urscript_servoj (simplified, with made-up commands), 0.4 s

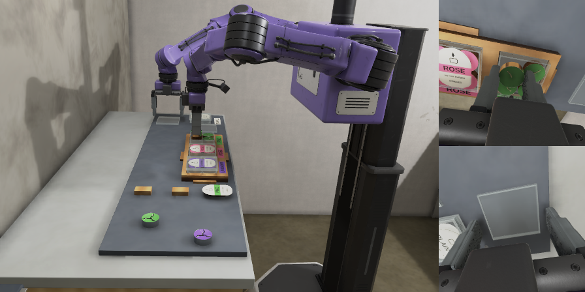R joints 114 49 43 87 -50 -75 -38, 550 -335 48, 0 0 -100, 100 -6 0, 94. L joints 102 5 69 87 -52 -84 101, 450 -64 74, 0 0 -100, -3 -100 0, 35. Torso joints 738. Base. Camera 493 1081 454, -10 -93 -36, -100 9 4
right: servoj([1.9863, 0.8510, 0.7542, 1.5205, -0.8748, -1.3064, -0.6683])
right: rq_move(0)
left: servoj([1.7830, 0.0822, 1.2043, 1.5251, -0.9049, -1.4713, 1.7556])
left: rq_move(159)
set_torso([0.738])
set_base([0.000, 0.000, 0.0000])

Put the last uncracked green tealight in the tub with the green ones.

right: servoj([1.9411, 0.8381, 0.7455, 1.5003, -0.8998, -1.2526, -0.6911])
left: servoj([1.7626, 0.0744, 1.1823, 1.5239, -0.9352, -1.4380, 1.7510])
left: rq_move(167)
set_base([0.000, 0.000, -0.0002])
